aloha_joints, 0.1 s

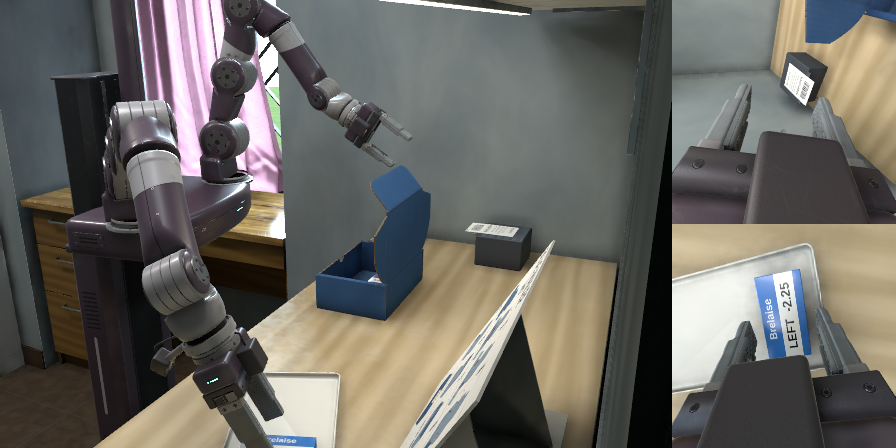R joints 50 66 -7 71 35 43 -87, 497 -572 53, 43 10 -90, 21 -98 -1, 64. L joints 8 13 -11 144 -31 -25 -69, 501 200 277, 83 -10 -54, -54 7 -84, 65. Torso joints 686. Base. Camera 797 -1186 535, -29 91 -30, 95 30 -2
[0.139, 0.219, -0.189, 2.507, -0.545, -0.435, -1.211, 0.69, 0.872, 1.157, -0.116, 1.233, 0.615, 0.751, -1.513, 0.68, 0.686, 0.000, 0.000, 0.000]

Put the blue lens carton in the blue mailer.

[0.140, 0.218, -0.189, 2.508, -0.546, -0.437, -1.210, 0.69, 0.867, 1.202, -0.100, 1.204, 0.637, 0.719, -1.534, 0.68, 0.686, 0.000, 0.000, 0.000]
